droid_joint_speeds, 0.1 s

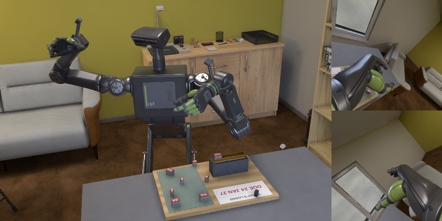R joints 16 102 45 125 67 -62 131, 381 -316 525, 83 55 -2, 54 -81 22, 96, tips 15 -12 123, 21 106 124, 4 106 125, -13 107 122, -28 104 102. L joints 59 30 -9 111 73 -83 77, 494 110 308, 3 -93 -36, -100 -4 1, 30, tips 15 -15 125, 15 -76 125, 6 -44 74, -10 -40 66, -21 -39 60. Torso joints 291. Base. Camera 1630 185 820, -90 -9 -42, -7 100 -6

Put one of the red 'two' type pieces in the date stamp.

[0.00, 0.00, 0.00, 0.00, 0.00, 0.00, 0.00, 0.00, 0.000, 0.000, 0.000, 0.000, 0.000, 0.000, 0.000, 0.000, 0.000, 0.000, 0.000, 0.000, 0.000, 0.000, 0.000, 0.07, 0.24, -0.04, -0.16, 0.20, -0.17, -0.68, 0.75, 0.000, 0.038, 0.001, 0.000, 0.039, 0.001, 0.000, 0.000, 0.000, 0.000, 0.000, 0.000, 0.000, 0.000, 0.000, 0.000, 0.000, 0.000, 0.00]
